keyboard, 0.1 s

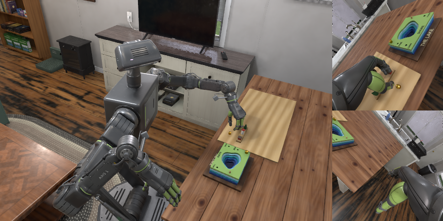R 0 743 548, -1 100 0, 96 1 -27, 96, tips 15 -12 123, 21 106 124, 4 106 125, -13 107 122, -28 104 102. L 401 902 1118, 1 100 -1, -52 1 85, 26, tips 15 -26 125, 24 -67 125, 7 -68 126, -10 -40 67, -22 -39 59. Base. Camera 1829, 1 58 81, 100 -2 0

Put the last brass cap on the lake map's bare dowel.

L> a1 f10 w4
